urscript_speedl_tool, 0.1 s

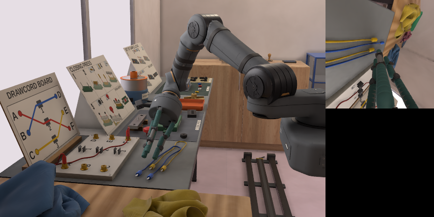R -41 407 1049, -29 59 -75, 71 -40 -59, 25. Base. Camera 457, 0 25 97, 100 0 0

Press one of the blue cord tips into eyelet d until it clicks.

speedl(in_tool([-0.035, 0.000, 0.085, 0.00, 0.00, 0.00]), a=5)
rq_move(205)
set_base([0.000, 0.000, 0.00])
